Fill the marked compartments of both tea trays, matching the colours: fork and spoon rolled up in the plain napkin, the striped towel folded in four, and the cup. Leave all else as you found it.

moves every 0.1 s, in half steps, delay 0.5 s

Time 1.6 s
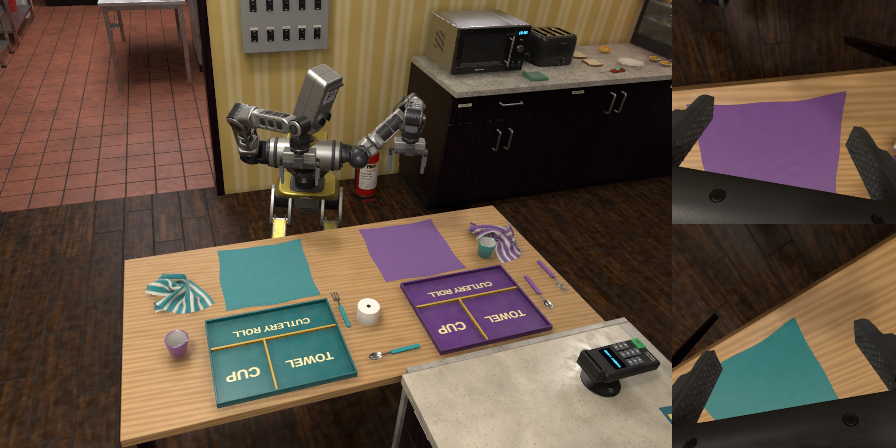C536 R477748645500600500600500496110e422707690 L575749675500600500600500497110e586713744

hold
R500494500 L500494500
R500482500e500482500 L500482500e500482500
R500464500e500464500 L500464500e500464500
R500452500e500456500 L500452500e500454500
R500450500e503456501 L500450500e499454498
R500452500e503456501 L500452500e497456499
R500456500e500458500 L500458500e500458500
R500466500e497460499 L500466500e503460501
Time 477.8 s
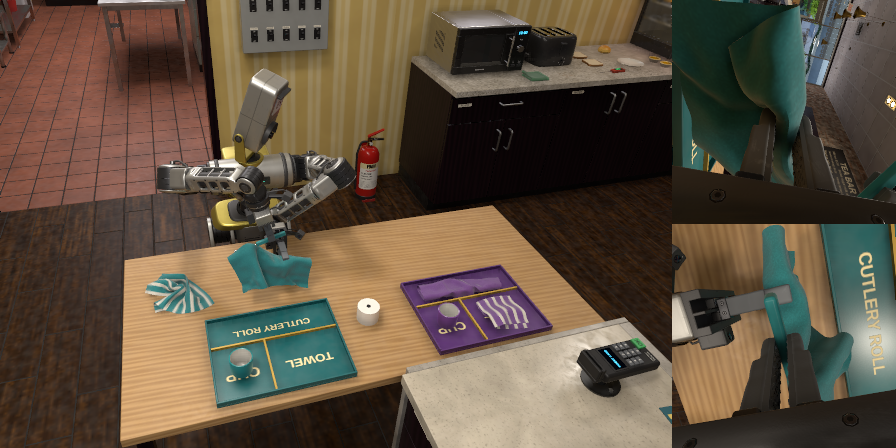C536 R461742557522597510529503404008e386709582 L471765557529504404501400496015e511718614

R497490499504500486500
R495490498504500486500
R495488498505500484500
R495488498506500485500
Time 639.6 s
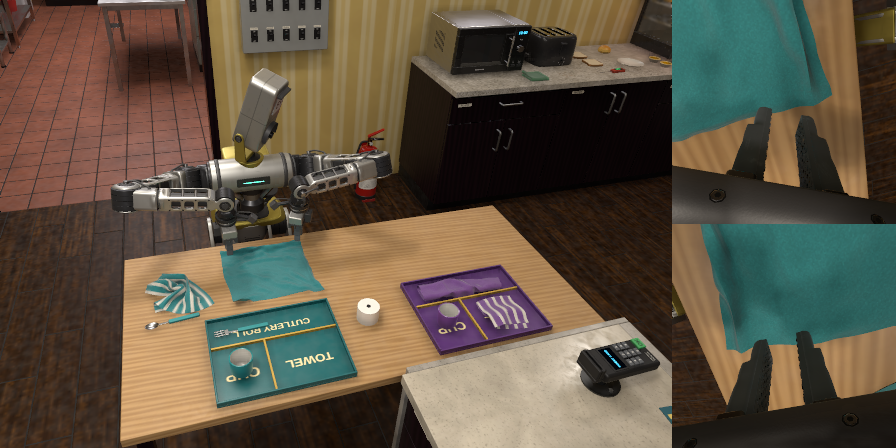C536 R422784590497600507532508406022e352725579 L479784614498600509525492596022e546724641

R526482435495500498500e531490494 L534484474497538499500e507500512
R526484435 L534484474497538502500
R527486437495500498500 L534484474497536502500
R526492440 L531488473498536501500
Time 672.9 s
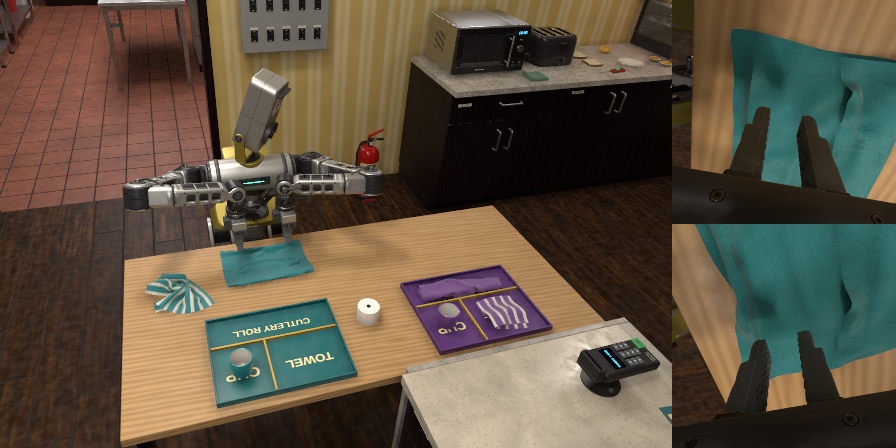C536 R427787603501600497529497404028e360722577 L467787615501600497529497404028e537733626

hold
hold
R500504500 L500504500
R498510501 L500510500
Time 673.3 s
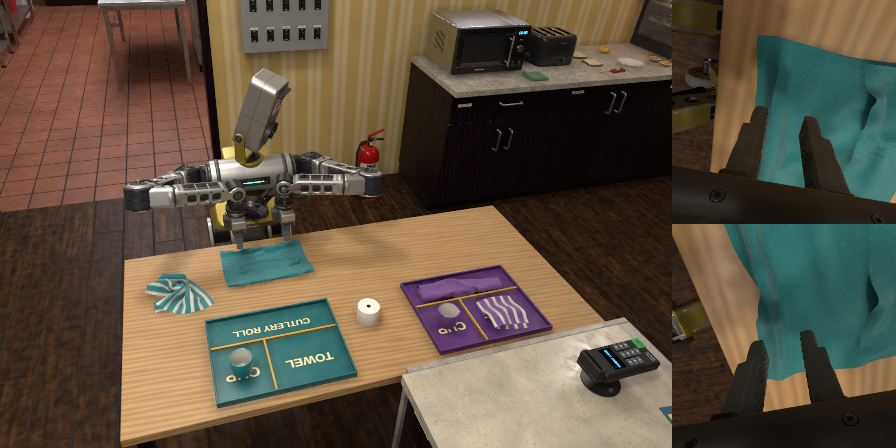C536 R427787605499600500529500404028e361723577 L466787618500600500528500404028e537733626

R497518502 L501518502
R497524504501500497500 L500522504
R496528505 L498526505
R494530506 L498530505
R496528505 L500530504
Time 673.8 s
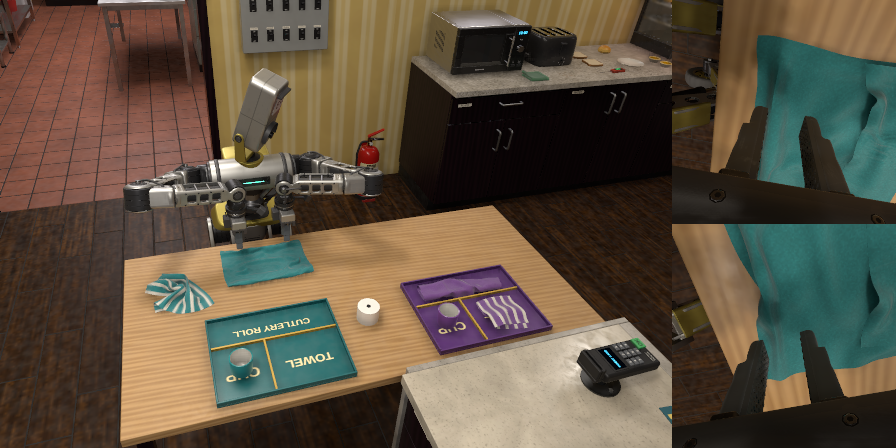C536 R426788605499600500529500404028e361723577 L466788618500600500528500404028e537733626

R497526504 L500526504
R497520502 L500518504
R498512501 L499512503
hold
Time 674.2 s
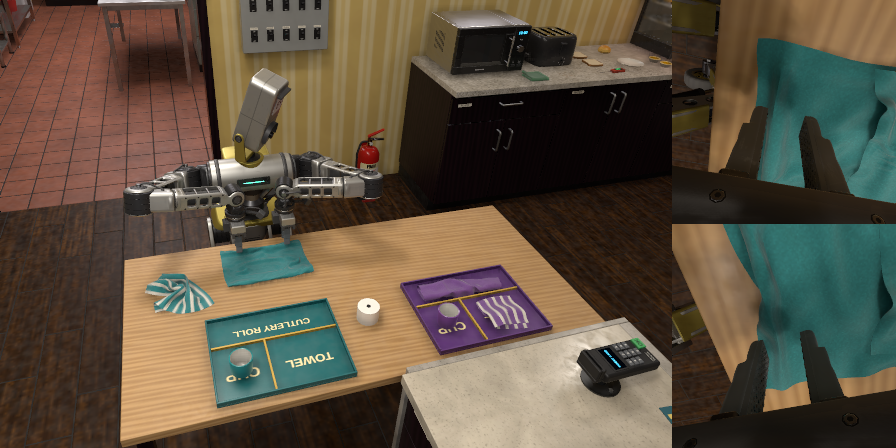C536 R426793606500600500529500404028e361727576 L466793619501600500528500404028e537736625

L500502500
hold
hold
R500502500
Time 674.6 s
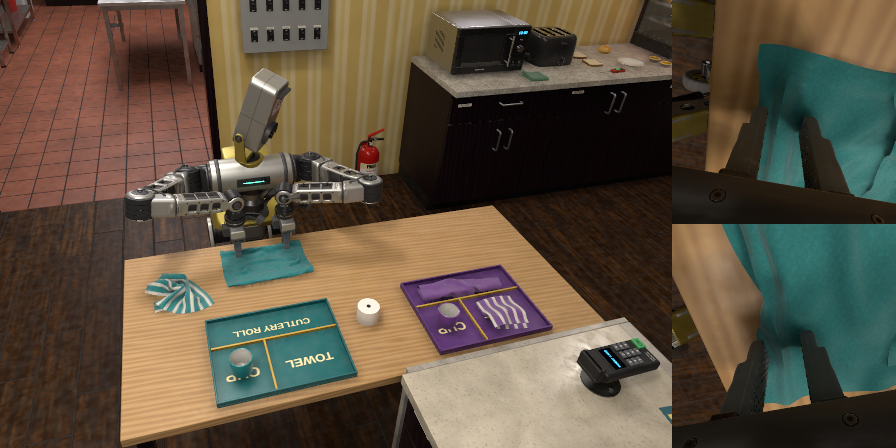C536 R425798606501600500529500404028e361729575 L466798620500600500529500404028e537739624

L500502500
R498502501 L500504500
R500502500 L500506500
R500504500 L500506500
hold
R500504500500500500495 L502506499501498502495
